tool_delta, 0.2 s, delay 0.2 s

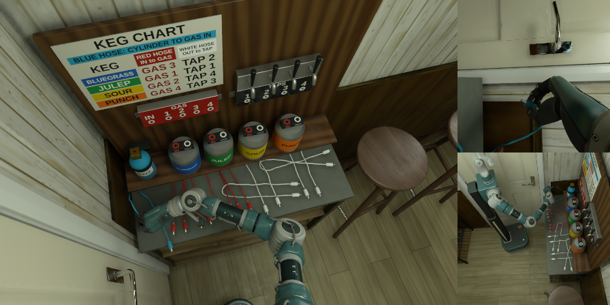R -302 1110 254, -73 64 25, -51 -25 -83, 10, tips 15 35 124, 24 60 125, 6 60 125, -10 43 56, -22 41 51. Base. Camera 2057, 0 91 42, 100 0 0

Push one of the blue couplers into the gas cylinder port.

R459500449496477479490t503526489i498486494m500489495r500499500l500500500 B500500500
